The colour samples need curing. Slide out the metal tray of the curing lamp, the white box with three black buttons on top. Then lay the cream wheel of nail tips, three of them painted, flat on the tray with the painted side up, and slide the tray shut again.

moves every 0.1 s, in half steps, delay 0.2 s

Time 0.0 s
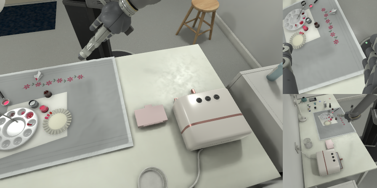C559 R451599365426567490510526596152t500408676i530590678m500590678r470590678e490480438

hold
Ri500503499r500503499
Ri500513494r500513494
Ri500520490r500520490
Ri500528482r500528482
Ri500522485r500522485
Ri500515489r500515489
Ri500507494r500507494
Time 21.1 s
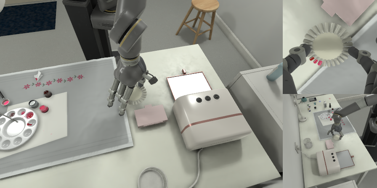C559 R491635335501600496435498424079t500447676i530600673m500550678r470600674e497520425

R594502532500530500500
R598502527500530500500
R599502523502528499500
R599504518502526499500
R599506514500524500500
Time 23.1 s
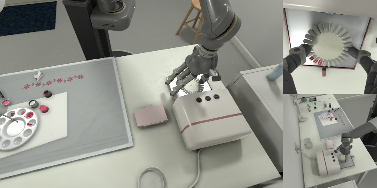C559 R553640348499600497403498474079t500447676i530600673m500550678r470600674e527536439

R498512501
Rt500501500i500507497m500498500r500506496
R501496502t500494500i500517490m500506500r500516490
Rt500490500i500517489m500511500r500516490
Rt500490500i500516489m500511500r500516489
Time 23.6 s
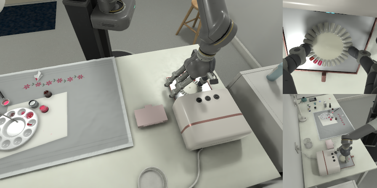C559 R553644348499600497403498474080t500447676i530601673m500550678r470601673e528537438

Ri500511491r500512491
Ri500507494
R500498500
R500488500
R502478504
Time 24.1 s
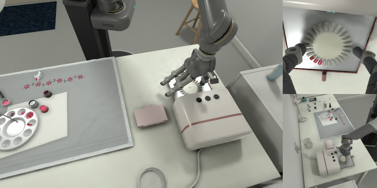C559 R553643349499600497403498474100t500437676i530623658m500561678r470623658e528537438

R506478522493500499500
R511484543483502497500
R517490565475504494500e481452592
R519498575471504494500e466446597
R522502580469504495500e458450594
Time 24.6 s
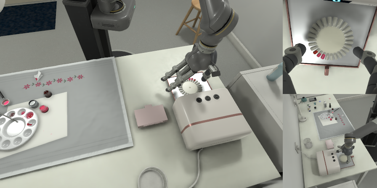C559 R554639353500600491403498475101t500437676i530624657m500561678r470624657e526532446

R524504581466504494500e459460592
R523504578467502495500e469476591
R521506574472502496500e482492590
R517518560478502495500e500510577
R511528543483502497500e515522561
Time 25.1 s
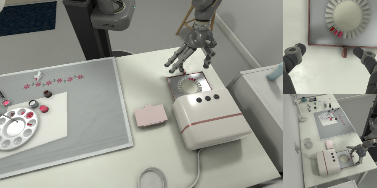C559 R560639374506592462402497479101t500437676i530624657m500561678r470624657e516520472

R506530522e518522534
R502526508497500499500e513514509
R499516503e506504499
hold
hold
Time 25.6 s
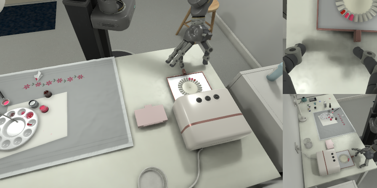C559 R563645384508586450402498480101t500437676i530624657m500561678r470624657e518524485

hold
R501500488
R503500479
R505500469
R508500461
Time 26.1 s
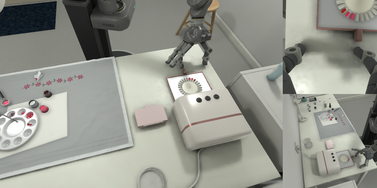C559 R563646383508586450402498480101t500437676i530624657m500561678r470624657e519524484

R512500444
R513500432
R514500430
R514498430
R514498430
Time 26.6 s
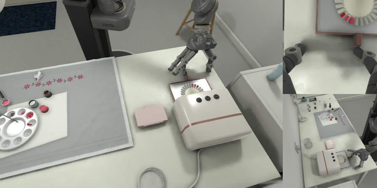C559 R566646370508587451402498481101t500437676i530624657m500561678r470624657e523526474

R515500432m500501500
R514500439
R511500448
R507498464
R503498474
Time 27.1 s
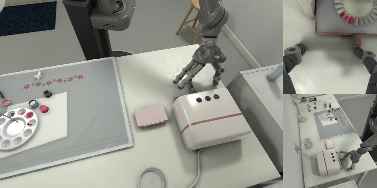C559 R569646352507587451402497481101t500437676i530624657m500561678r470624657e528531460

R502498481
R504500485
hold
R502500495
hold
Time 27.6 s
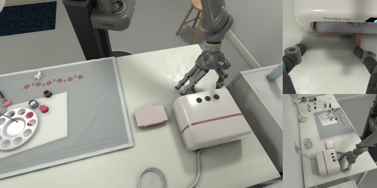C559 R571646345508587451402498481102t500437676i530624657m500562678r470624657e529534454

hold
R498498505m500499501
R497494517
R494484536
R490472549
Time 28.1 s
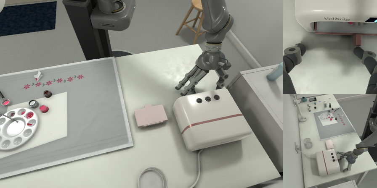C559 R571646345508587451402498481102t500437676i530624657m500562678r470624657e529534455

R486456555m500500499
R488446556e463462553
R490446551e463466548
R491454542e471476542
R494468529e479484530
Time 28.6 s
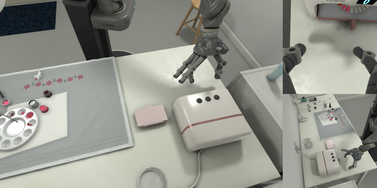C559 R568636357509586450402498480101t500437676i530624657m500561678r470624657e522525466

R498480519e488492517
R497492508e495496509
Re501500502
hold
hold
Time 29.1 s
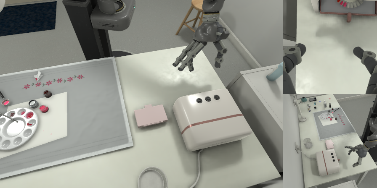C559 R567628365508587451402498480101t500437676i530624657m500562678r470624657e517521473

hold
hold
hold
hold
hold
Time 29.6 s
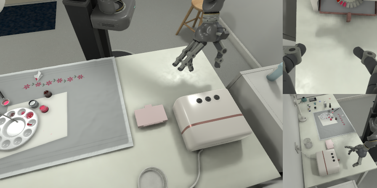C559 R567628365508587451402498480101t500437676i530624657m500562678r470624657e517521473

hold
hold
hold
hold
hold
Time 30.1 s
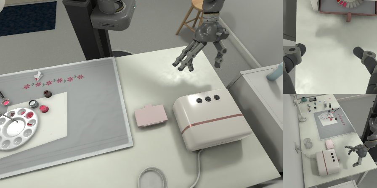C559 R567628365508587451402498480101t500437676i530624657m500562678r470624657e517521473

hold
hold
hold
hold
hold
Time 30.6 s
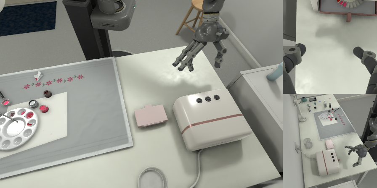C559 R567628365508587451402498480101t500437676i530624657m500562678r470624657e517521473

done
